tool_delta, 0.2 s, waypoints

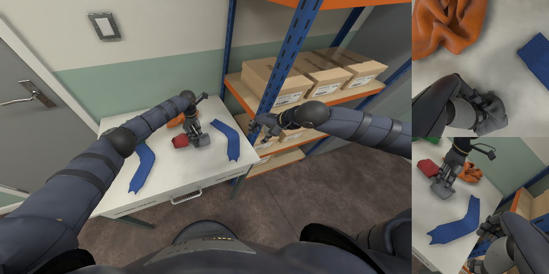R 214 444 354, 0 100 0, -50 0 87, 44, tips 15 17 124, 21 76 125, 4 76 125, -13 77 122, -27 79 109. L -30 572 457, 47 74 -49, 51 -67 -54, 1, tips 14 -36 125, 22 -51 126, 6 -54 126, -13 -47 121, -28 -48 109. Base. Head -5 52. Camera 1407, 0 79 62, 100 0 0

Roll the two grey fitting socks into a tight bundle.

R500500500500500500501t500500500i500500500m500501499r500501500l500500500 L501503499500500500499t505470486i498513493m499505497r500495502l499495500 B500500500 E500500
